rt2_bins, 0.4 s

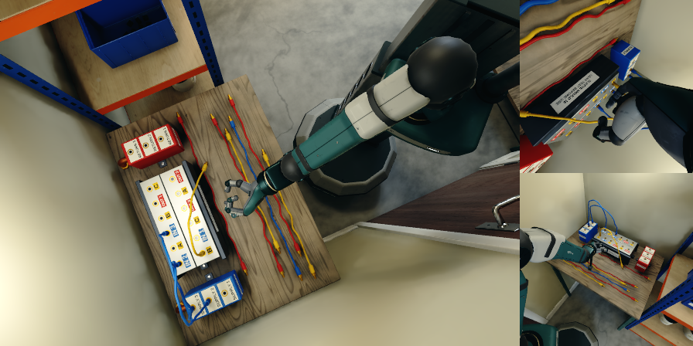R 531 -387 170, 23 -91 -34, 88 35 -33, 11, tips 18 28 106, 17 66 108, 6 43 74. Base. Camera 522 -269 1032, -11 -6 -99, -42 91 -1

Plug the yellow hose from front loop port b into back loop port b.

0 98 97 74 136 162 120 225 128 128 128 128 128 128 128 128 128 128 128 128
